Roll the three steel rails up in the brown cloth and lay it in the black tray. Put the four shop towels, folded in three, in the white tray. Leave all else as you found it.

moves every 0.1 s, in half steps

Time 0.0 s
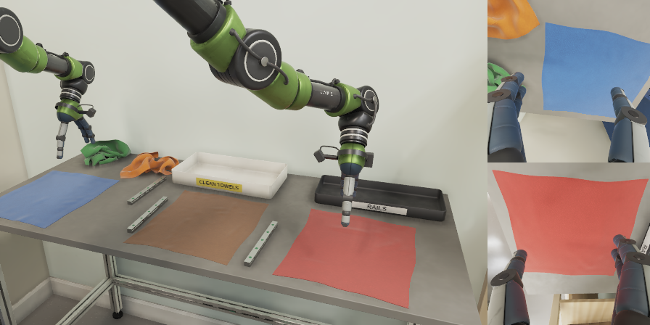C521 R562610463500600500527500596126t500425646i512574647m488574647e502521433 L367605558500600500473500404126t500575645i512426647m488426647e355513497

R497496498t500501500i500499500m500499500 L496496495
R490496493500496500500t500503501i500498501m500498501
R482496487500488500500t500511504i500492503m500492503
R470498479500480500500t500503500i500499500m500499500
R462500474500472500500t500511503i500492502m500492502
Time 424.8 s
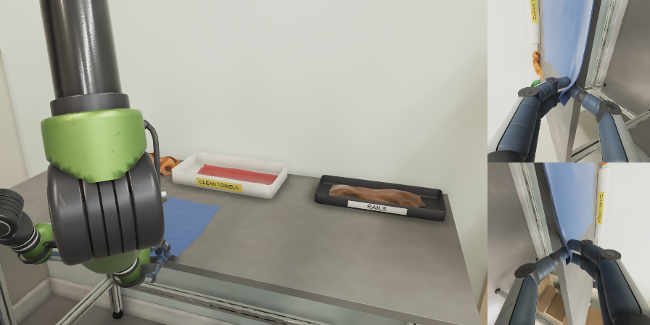C521 R455634447530542585514409540000t500493643i512506645m488505645e468545340 L398634467530542585485591460000t500505643i512494645m488494645e318545397

R506448516 L510448521498500499500
R508444523 L511444527497500501500
R513440531497500501500 L512440532
R514436536 L514438536
R516432543497502501500 L515434542497502501500
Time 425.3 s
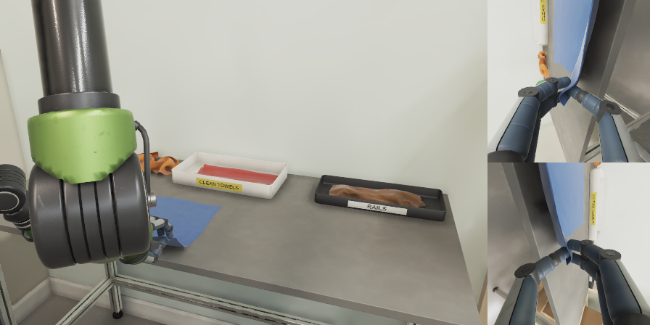C521 R456622451530544584515410542000t500493643i512506645m488505645e465544338 L400622472530544585485590459000t500505643i512494645m488494645e318545393

R517432546 L517434546
R517430549497502501500 L517432549497500501500
R517432549 L519432550499500502500
R519432550 L518432551499500502500
R518432551499500502500 L520432553497500501500
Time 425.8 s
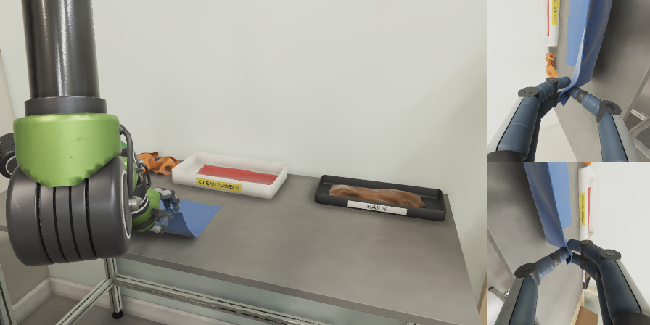C521 R460609461531546583516411543000t500493643i512506645m488505645e460546340 L403610481531545584485589457000t500505643i512494645m488494645e324546390

R520432553497500501500 L518432554497500501500
R520430555 L520430555
R521430558497500501500 L521430558499500502500
R522430559 L522430559
R521432561497500501500 L521430561496500502500
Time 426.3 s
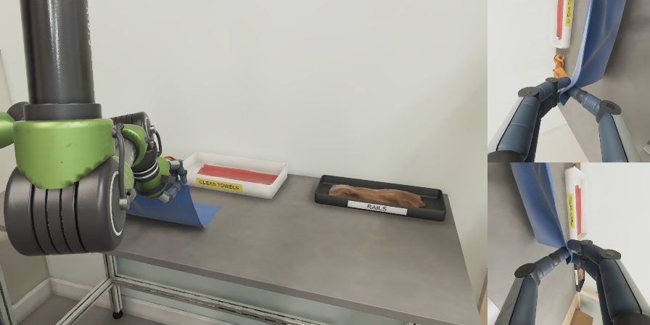C521 R463596471530547583516412545000t500493643i512506645m488505645e456549347 L407597492531547583484588456000t500505643i512494645m488494645e332548393

R523432562497500501500 L521430561
R523430562496502502500 L521430561
R524430560 L524430560497500501500
R524430560497500501500 L523430562
R524430560497500501500 L524430563497498501500
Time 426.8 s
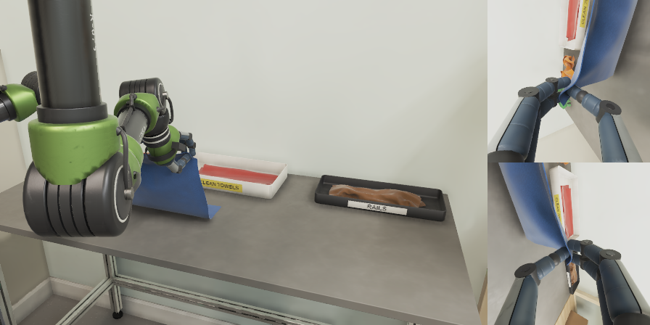C521 R468583483530549582517413546000t500493643i512506645m488505645e454551360 L411583504531549582483587454000t500505643i512494645m488494645e342551401

R524432560497500501500 L523432562
R524432560 L524432560496500502500
R524434560497500501500 L522432559
R522434559 L522432559
R520434555497500501500 L522434556499500502500
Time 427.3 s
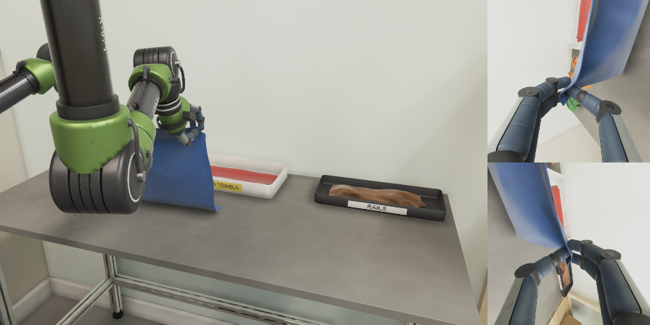C521 R472571495530551581517414548000t500493643i512506645m488505645e454552376 L416571516530551581483586452000t500505643i512494645m488494645e352552414

R520434553 L521434554
R518434551499500502500 L520436553497500501500
R519436550499500502500 L519436550
R519438550 L517438549497500501500
R519442550497500501500 L517442549
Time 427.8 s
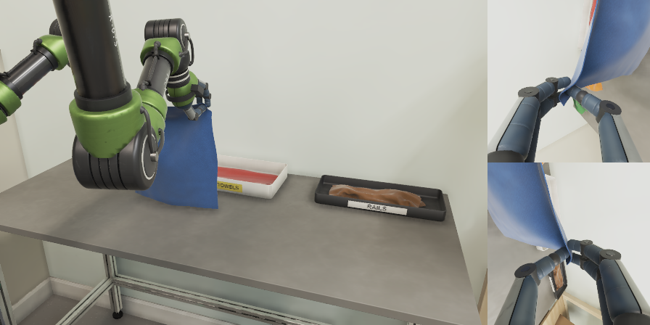C521 R476559506529552580518415549000t500493643i512506645m488505645e456550391 L420559526530552580482585451000t500505643i512494645m488494645e361550426

R519444550 L517444549
R517448549497500501500 L519448550499500502500
R517452549 L519452550
R519456550497500501500 L519456550497500501500
R519460550497500501500 L519460550497500501500
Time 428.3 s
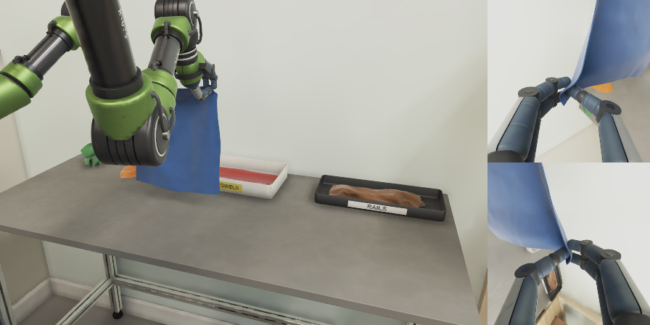C521 R480549516529554579519416551000t500493643i512506645m488505645e458547406 L424549536529554579481584450000t500505643i512494645m488494645e368547438

R519462550 L517462549497500501500
R519464547497500501500 L517464549
R517466546 L517466546497500501500
R516470543499500502500 L516470543
R514474539499500502500 L514474539497500501500
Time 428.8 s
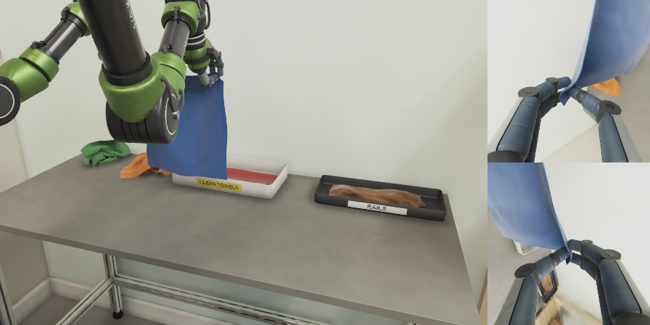C521 R484543526529555578519417552000t500493643i512506645m488505645e460541417 L427543546529555578481583448000t500505643i512494645m488494645e374541449

R511482527 L511482527
hold
L502494504
hold
hold
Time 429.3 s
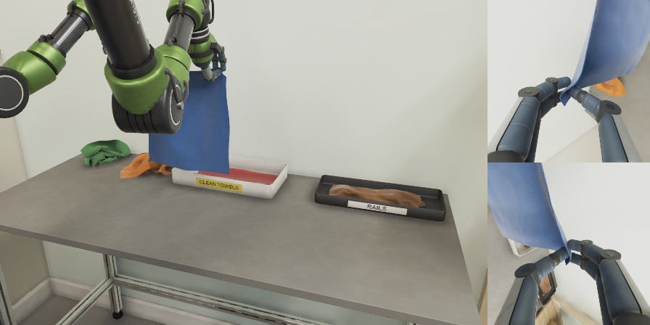C521 R485541529528556578519417552000t500493643i512506645m488505645e461539421 L429541550529556578481583447000t500505643i512494645m488494645e376539452

hold
hold
hold
hold
L498498496
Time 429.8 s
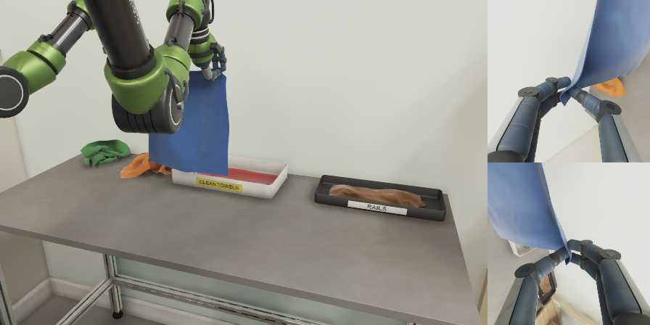C521 R485541529528556578519417552000t500493643i512506645m488505645e461539421 L429541550529556578481583447000t500505643i512494645m488494645e376539452

hold
hold
hold
L499498497
hold
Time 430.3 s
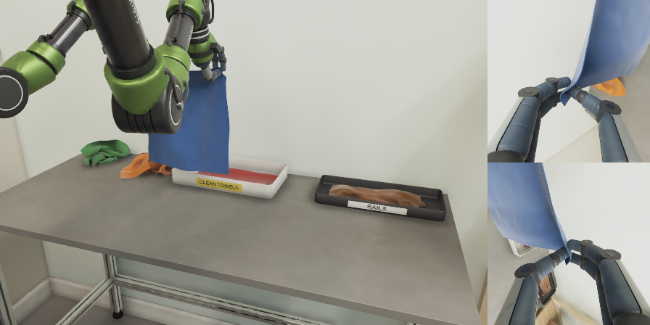C521 R485541529528556578519417552000t500493643i512506645m488505645e461539421 L428541550529556578481583447000t500505643i512494645m488494645e376539452

hold
hold
hold
hold
hold
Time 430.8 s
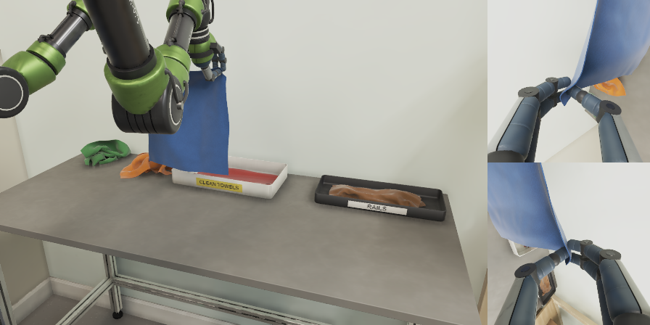C521 R485541529528556578519417552000t500493643i512506645m488505645e461539421 L428541550529556578481583447000t500505643i512494645m488494645e376539452

hold
hold
hold
B504499500
B511496499
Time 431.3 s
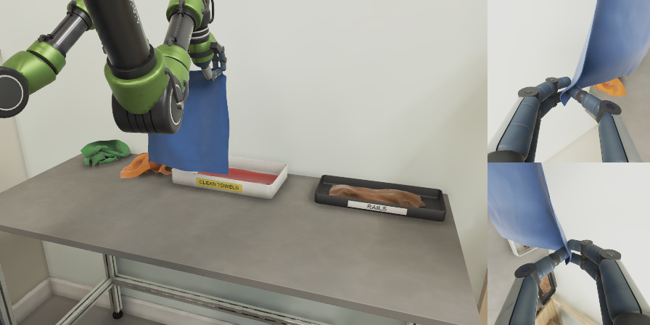C521 R485540530528556578519417552000t500493643i512506645m488505645e462539421 L429540550529556578481583448000t500505643i512494645m488494645e376539453

B521492498
B531489497
B539486496
B545484495
B548483495
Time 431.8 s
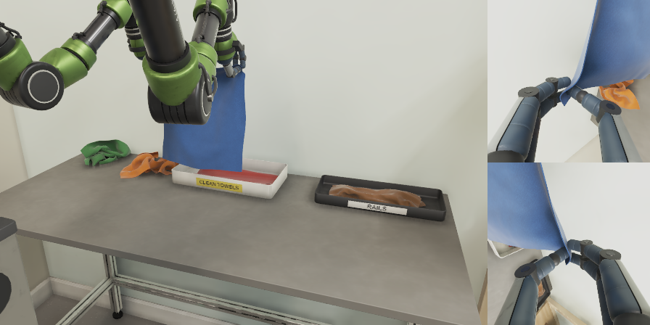C521 R501541544529556577520417552000t500493643i512506645m488505645e474539434 L444541566530556577480583448000t500505643i512494645m488494645e389539467

B550483495
R496494492500500500500 B549482495
B546483495
B541485496
B535488497
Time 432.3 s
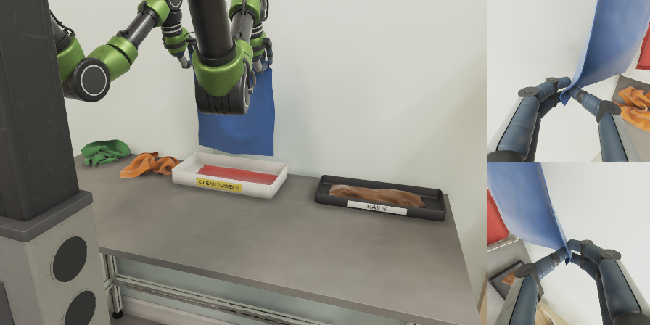C521 R520541562531556577521417552000t500493643i512506645m488505645e491539453 L464541584531556577479583448000t500505643i512494645m488494645e407539486

B528490497
B518494498
B508497499
hold
hold
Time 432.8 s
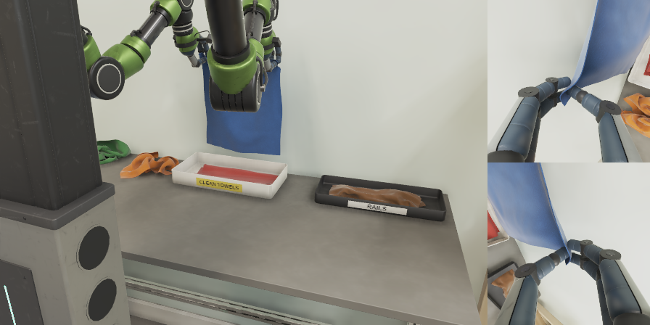C521 R525541566531556577521417552000t500493643i512506645m488505645e497539459 L469541588532556577479583448000t500505643i512494645m488494645e413539493

hold
hold
hold
hold
hold
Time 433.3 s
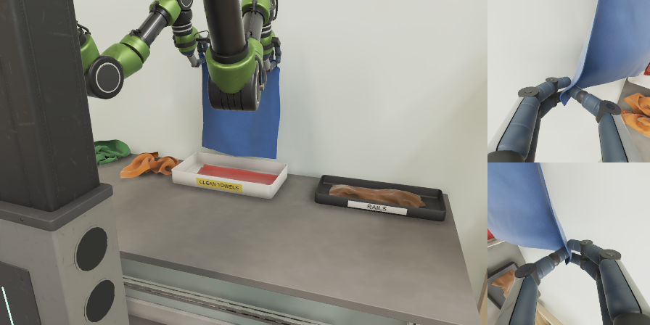C521 R525541567531556577521417552000t500493643i512506645m488505645e497539459 L469541589532556577479583448000t500505643i512494645m488494645e413539493

hold
hold
hold
hold
hold
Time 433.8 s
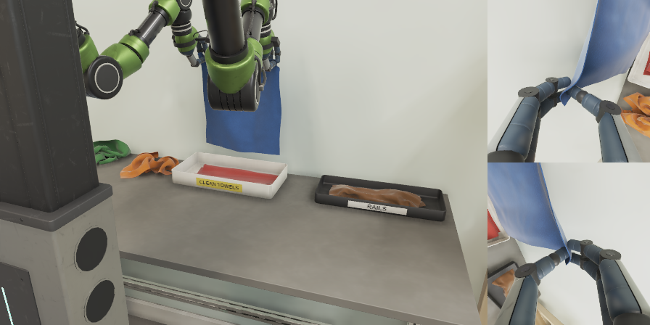C521 R525541566531556577521417552000t500493643i512506645m488505645e497539459 L469541588532556577479583448000t500505643i512494645m488494645e413539493

hold
hold
hold
hold
hold
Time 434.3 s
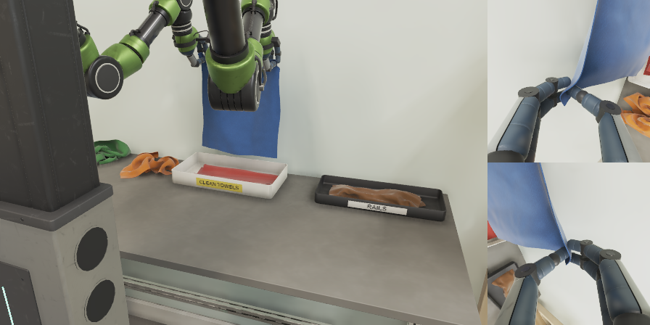C521 R525541566531556577521417552000t500493643i512506645m488505645e497539459 L469541589532556577479583448000t500505643i512494645m488494645e413539493

hold
hold
hold
hold
hold
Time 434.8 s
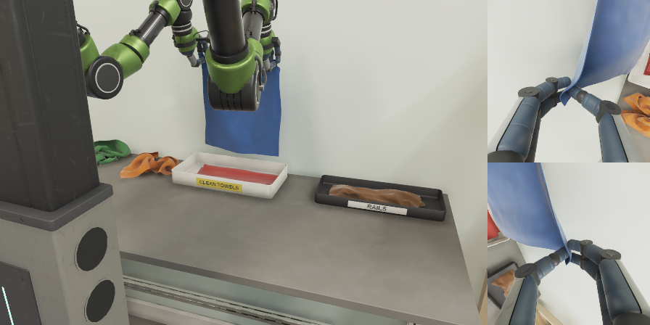C521 R525541566531556577521417552000t500493643i512506645m488505645e497539459 L469541589532556577479583448000t500505643i512494645m488494645e413539493

hold
hold
hold
hold
hold
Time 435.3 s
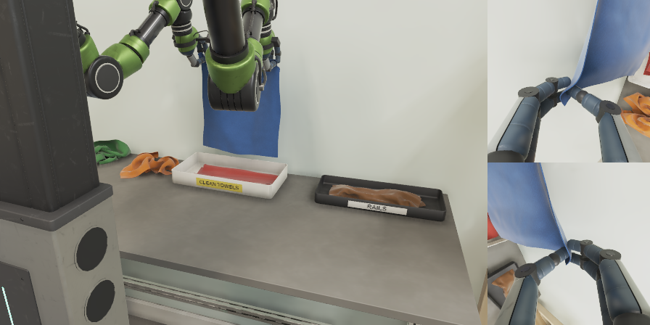C521 R525541566531556577521417552000t500493643i512506645m488505645e497539459 L469541589532556577479583448000t500505643i512494645m488494645e413539493

hold
R498506499 L498506499
R498514499497500501500 L497514501497500501500
R497522501 L497520501496500502500
R496524502496500502500 L498524503496500502500
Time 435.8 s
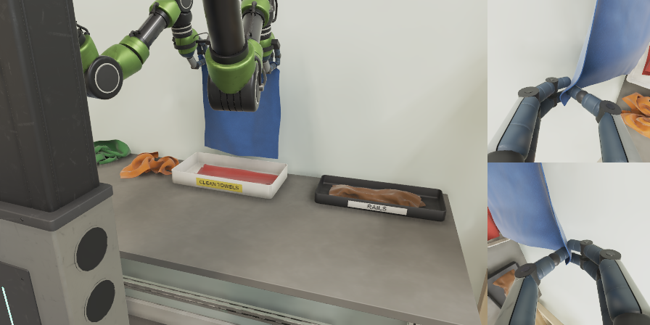C521 R525543566531557576522418553000t500493643i512506645m488505645e497539459 L469543589532557576479582447000t500505643i512494645m488494645e413539493

R498526503496500502500 L498524503496500502500
R498526503496500502500 L498526503496500502500
R499526502494500501500 L496526502495500504500
R497526501494500501500 L496526502495500504500
R498526499494500501500 L497526501495500504500
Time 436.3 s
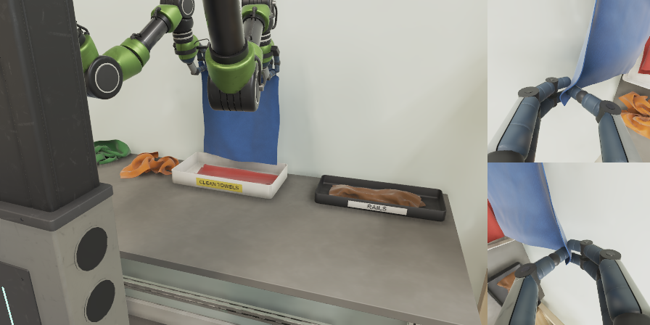C521 R524548567530560574522420555000t500493643i512506645m488505645e497539459 L469548590530560574477580445000t500505643i512494645m488494645e413539493

R498526499494500501500 L497526501494500501500
R498526499496500502500 L498526499494500501500
R499526497496500502500 L499526497
R498524496496500502500 L499524497496500502500
R499522494 L499524494
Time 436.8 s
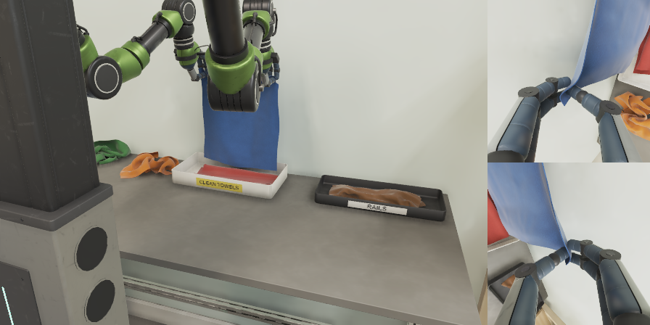C521 R524554567530562572523422558000t500493643i512506645m488505645e497539459 L469554590530563572476578442000t500505643i512494645m488494645e413539493

R496520492497500501500 L497520493
R495520489497500501500 L495520487497500501500
R493518483 L493518483497500501500
R490518479497500501500 L492518477
R489516473 L489516473497500501500
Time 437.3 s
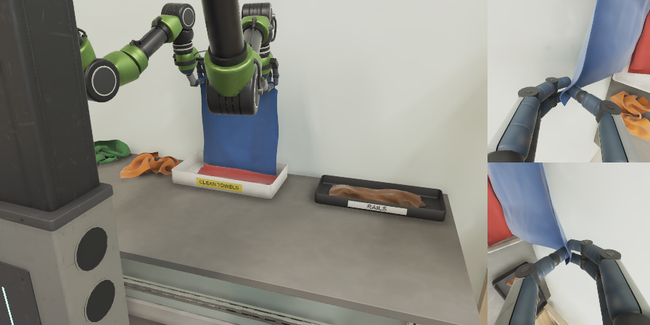C521 R523558565529564571524423559000t500493643i512506645m488505645e497540457 L468558588529564571476577441000t500505643i512494645m488494645e411540491

R487516469499500502500 L489516470
R487516466 L487514469
R487516466 L485516465
R485516465 L485516465
R486516468 L485516465
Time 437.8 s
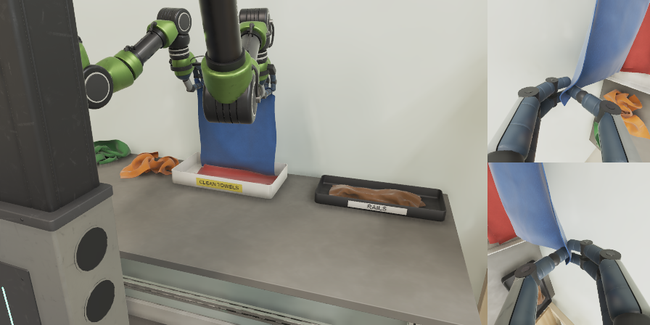C521 R521561559529564571524423559000t500493643i512506645m488505645e495543451 L465561582529565571476576440000t500505643i512494645m488494645e409543486

R486518468 L486518468
R487518469497500501500 L487520469499500502500
R487522469 L487522469
R489522470 L489522470
R488522472 L488522472499500502500
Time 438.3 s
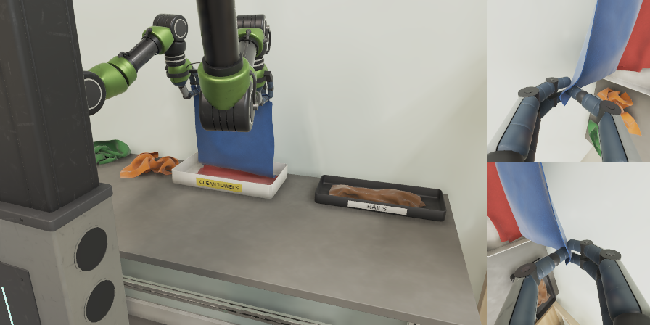C521 R519565554529565570524424560000t500493643i512506645m488505645e494546445 L463565576529565570475576440000t500505643i512494645m488494645e406546481

R489524473499500502500 L489522473
R489522473 L489522473497500501500
R491524474497500501500 L490524476
R490524476 L490524476497500501500
R492524477497500501500 L492526477
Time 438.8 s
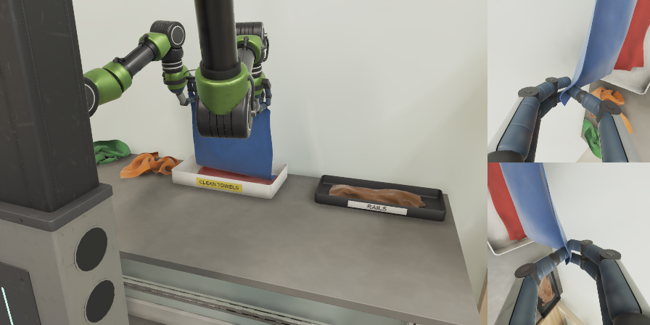C521 R517570549528566569525425561000t500493643i512506645m488505645e493548440 L461570572528566569475575439000t500505643i512494645m488494645e403548477

R490524479 L490524479
R492524480 L492524480499500502500
R491522482499500502500 L491522482497500501500
R491522482497500501500 L493522483
R493522483496500502500 L493520483497500501500
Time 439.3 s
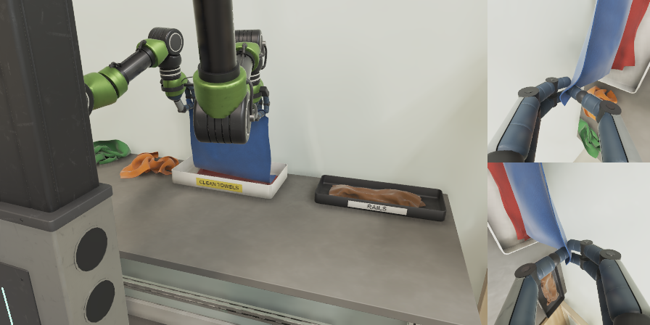C521 R515575546528567569525426562000t500493643i512506645m488505645e492549436 L460575568528567568475574438000t500505643i512494645m488494645e401549474

R494520484 L494520484496500502500
R493520485496500502500 L494520484
R495518487 L495518487496500502500
R495518487497500501500 L495518487
R495514489497500501500 L495514489497500501500
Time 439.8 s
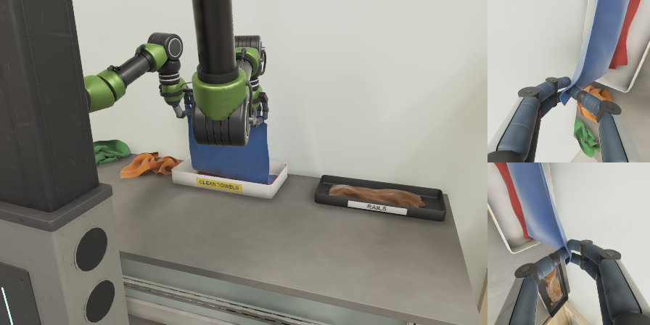C521 R514579543527569567526428564000t500493643i512506645m488505645e492549434 L459579566527569567474572436000t500505643i512494645m488494645e400549472

R496510492 L496510492
hold
hold
hold
R499498497
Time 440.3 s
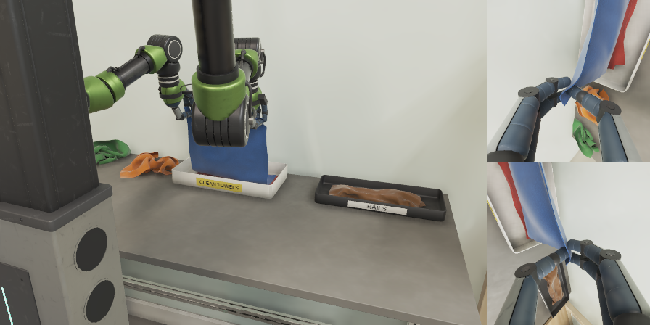C521 R514580543527570566526428564000t500493643i512506645m488505645e492549434 L459580565527570566474572436000t500505643i512494645m488494645e399550471

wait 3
R499498497
hold
R499496497
hold
hold
R499498497
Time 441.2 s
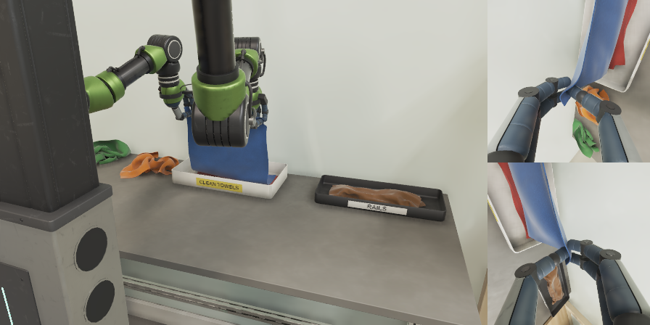C521 R514580543527570566526428564000t500493643i512506645m488505645e492550434 L458580565527570566474572436000t500505643i512494645m488494645e399550471

hold
hold
hold
R498504499 L499504497
R500508500 L500508500
R501514503 L502514501
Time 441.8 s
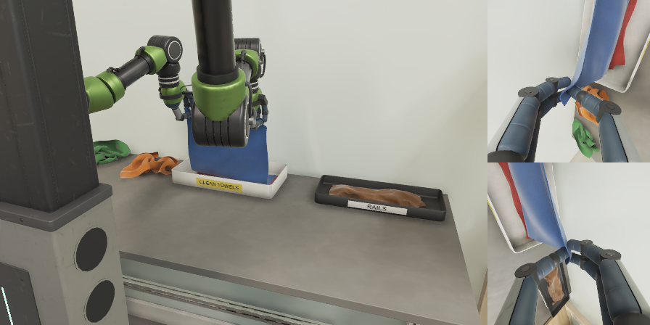C521 R514580543527570566526428564000t500493643i512506645m488505645e492550434 L459581566527570566474572436000t500505643i512494645m488494645e399550471

R502516504499500502500 L501514503499500502500
R502516504 L502516504
R502518504 L502516504
R503518507 L503518507
R503520507 L503520507497500501500
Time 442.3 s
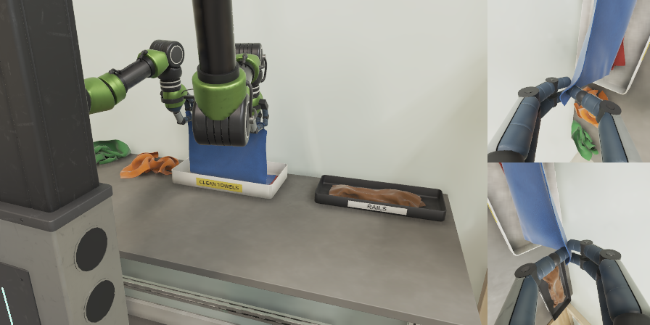C521 R515584544527570566527429565000t500493643i512506645m488505645e492549434 L459584567527570566473571435000t500505643i512494645m488494645e400549472

R503520509497500501500 L503520509
R505520511 L505520511
R505520513 L505520513497500501500
R506520516497500501500 L506522516
R508520520 L508522520497500501500
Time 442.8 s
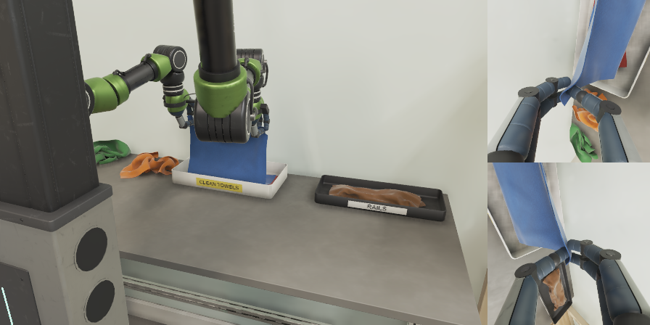C521 R516588547527571565527430566000t500493643i512506645m488505645e492549437 L460588570527572565473570434000t500505643i512494645m488494645e401549474

R510522521496500502500 L510522521497500501500
R511522522 L510522524496500502500
R510522524496500502500 L510522524
R512522525 L512522525496500502500
R512524525496500502500 L510522524
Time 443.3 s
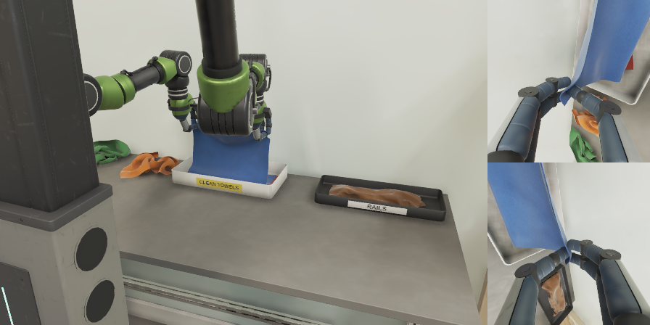C521 R518593552526573563528432568000t500493643i512506645m488505645e494547443 L462593575526573563472568432000t500505643i512494645m488494645e404547479

R512524525 L510522524496500502500
R509524526496500502500 L510522524
R509524526496500502500 L511524527496500502500
R509524526496500502500 L511524527
R511524527496500502500 L511526527496500502500
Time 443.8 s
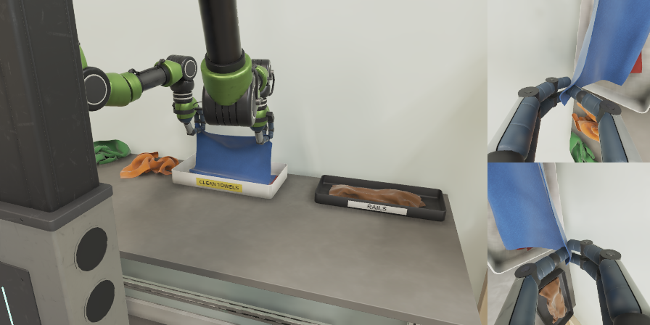C521 R520598557525575561529434569000t500493643i512506645m488505645e495544449 L465598580525575561471566430000t500505643i512494645m488494645e408544485

R512526525496500502500 L511526527496500502500
R512524525496500502500 L509526526494500501500
R510524524496500502500 L510524524494500501500
R510522524496500502500t500509496 L510522524
R510522524494500501500 L511522522496500502500
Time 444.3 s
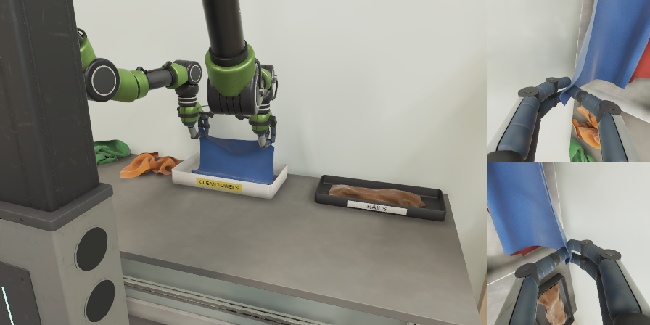C521 R522603563524577559530436571000t500493643i512506645m488505645e497540456 L467603585524577559471563428000t500505643i512494645m488494645e411540492

R510520524 L510520524496500502500
R508518523496500502500 L510518521496500502500
R508514520 L508514520
R508512520 L508510520
R509508518 L507508517
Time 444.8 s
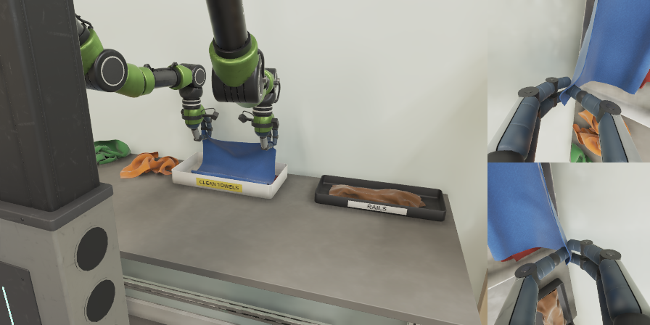C521 R524607567523579557530438573000t500493643i512506645m488505645e499536464 L469607590523579557470562427000t500505643i512494645m488494645e415536498

R507508517 L507506517
R505508513 L505508513
R503508509498500499500 L505508511
R502510504 L502512504497500501500
R501510503497500501500 L501512503
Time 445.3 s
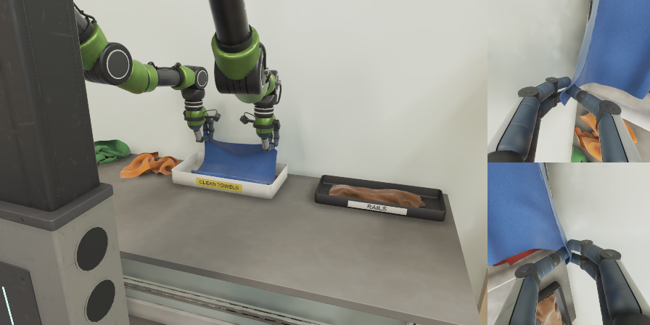C521 R525609570523579557530439573000t500493643i512506645m488505645e500532468 L470609593523579557470561427000t500505643i512494645m488494645e417533502

R498514499496500502500 L500512500496500502500
R498514499 L498514499496500502500
R501514498496500502500 L499514497496500502500
R499512497 L498512499
R499508497 L499508497497500501500
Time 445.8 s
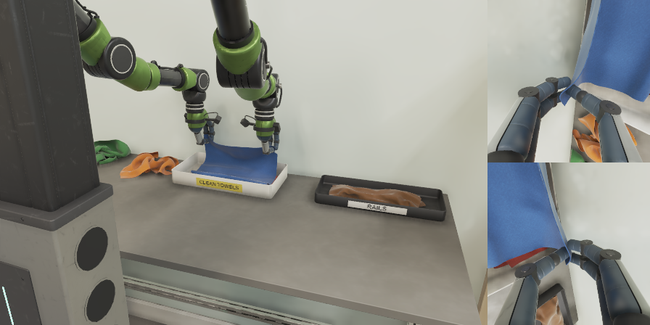C521 R525612570522581555531441575000t500493643i512506645m488505645e501529472 L470612593522581555469559425000t500505643i512494645m488494645e419530505

L498504496
hold
hold
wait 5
L498496496
hold
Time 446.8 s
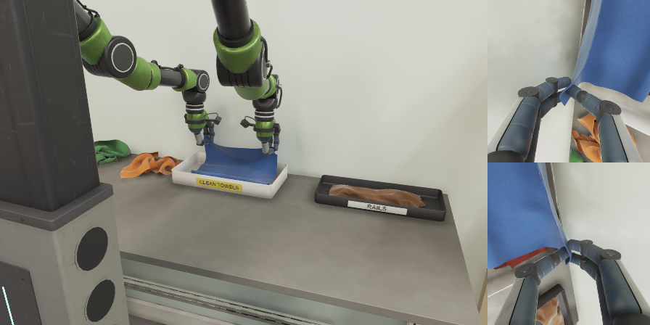C521 R525613570522581555531441575000t500493643i512506645m488505645e501529472 L470613593522581554469559425000t500505643i512494645m488494645e419529506

hold
hold
R499502494498500499500 L498502496
R497506491497500501500 L497506493499500502500
R496510488496500502500 L495512489496500502500
R496514485496500502500 L495514487
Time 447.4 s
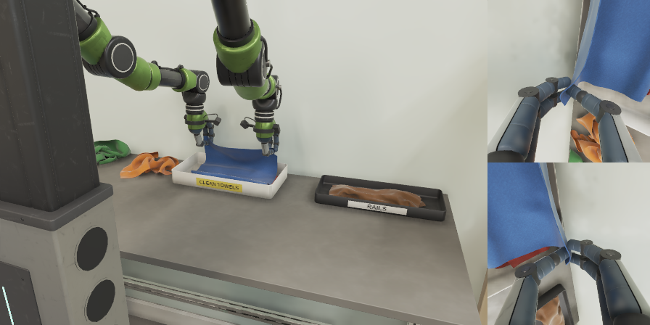C521 R525614570522581554531442575000t500493643i512506645m488505645e501529472 L469614592522582554469558425000t500505643i512494645m488494645e419529506

R494516484494500501500 L493514485494500501500
R494516481494500501500 L493516483494500501500
R492516480493500503500 L491516482493500503500
R492516477493500503500 L490516479
R491516474493500503500 L490516476493500503500
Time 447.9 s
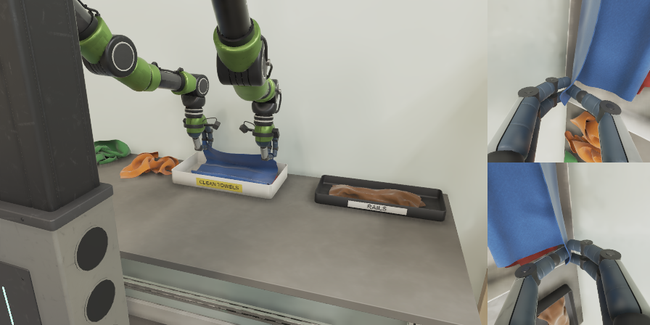C521 R524617567521584551532445577000t500493643i512506645m488505645e501528473 L468617590521584551468555423000t500505643i512494645m488494645e420529506

R489516473493500503500 L488516472493500503500
R487514469493500503500 L486514471493500503500
R487514469492500504500 L487514469493500503500
R487514469492500504500 L487514469493500503500
R487514469493500503500 L487514469493500503500
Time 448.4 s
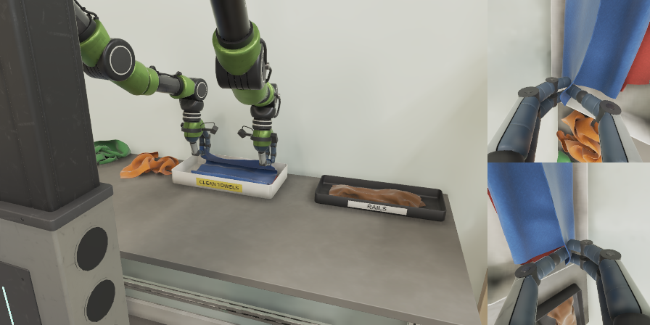C521 R522620562519586547533449580000t500493643i512506645m488505645e501530471 L466620585519586547468551420000t500505643i512494645m488494645e418531504

R487514469493500503500 L487514469493500503500
R487514469493500503500 L487514469493500503500
R488512472 L489512470493500503500
R488510472496500502500 L488512472
R489510473496500502500 L489510473496500502500
